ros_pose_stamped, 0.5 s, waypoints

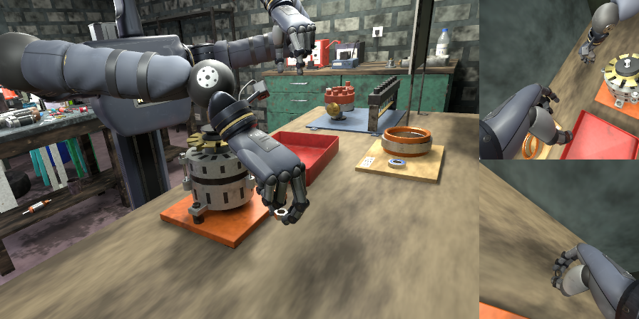R 708 -60 91, 0 0 -100, 98 21 0, 11, tips 15 34 124, 24 59 125, 5 62 125, -11 43 56, -22 42 51. L 511 179 274, 0 0 -100, -97 25 0, 45, tips 15 -6 125, 15 -87 125, 6 -44 74, -10 -40 66, -21 -39 60. Camera 1002 -344 345, -75 55 -37, 62 78 -9
right_pose: {position: {x: 0.7079, y: -0.0604, z: 0.0908}, orientation: {x: -0.628, y: -0.778, z: 0.000, w: 0.002}}
right_gripper: {position: 0.0114}
right_thumb: {thumb_x: 0.0152, thumb_y: 0.0339, thumb_z: 0.1237}
right_index: {index_x: 0.0235, index_y: 0.0587, index_z: 0.1253}
right_middle: {middle_x: 0.0053, middle_y: 0.0620, middle_z: 0.1252}
right_ring: {ring_x: -0.0106, ring_y: 0.0426, ring_z: 0.0555}
right_little: {little_x: -0.0222, little_y: 0.0423, little_z: 0.0506}
left_pose: {position: {x: 0.5108, y: 0.1791, z: 0.2738}, orientation: {x: 0.612, y: -0.791, z: -0.001, w: 0.002}}
left_gripper: {position: 0.0445}
left_thumb: {thumb_x: 0.0150, thumb_y: -0.0060, thumb_z: 0.1246}
left_index: {index_x: 0.0151, index_y: -0.0875, index_z: 0.1252}
left_middle: {middle_x: 0.0063, middle_y: -0.0436, middle_z: 0.0738}
left_ring: {ring_x: -0.0098, ring_y: -0.0400, ring_z: 0.0664}
left_little: {little_x: -0.0213, little_y: -0.0390, little_z: 0.0597}

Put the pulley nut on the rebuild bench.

right_pose: {position: {x: 0.7287, y: -0.0621, z: 0.0276}, orientation: {x: -0.640, y: -0.768, z: -0.001, w: -0.002}}
right_gripper: {position: 0.0000}
right_thumb: {thumb_x: 0.0167, thumb_y: 0.0497, thumb_z: 0.1180}
right_index: {index_x: 0.0221, index_y: 0.0517, index_z: 0.1229}
right_middle: {middle_x: 0.0053, middle_y: 0.0533, middle_z: 0.1218}
right_ring: {ring_x: -0.0108, ring_y: 0.0428, ring_z: 0.0553}
right_little: {little_x: -0.0218, little_y: 0.0423, little_z: 0.0505}
left_pose: {position: {x: 0.5114, y: 0.1792, z: 0.2737}, orientation: {x: 0.612, y: -0.791, z: 0.000, w: 0.002}}
left_thumb: {thumb_x: 0.0150, thumb_y: -0.0063, thumb_z: 0.1246}
left_index: {index_x: 0.0152, index_y: -0.0875, index_z: 0.1251}
left_middle: {middle_x: 0.0063, middle_y: -0.0436, middle_z: 0.0739}
left_ring: {ring_x: -0.0099, ring_y: -0.0406, ring_z: 0.0662}
left_little: {little_x: -0.0207, little_y: -0.0388, little_z: 0.0597}
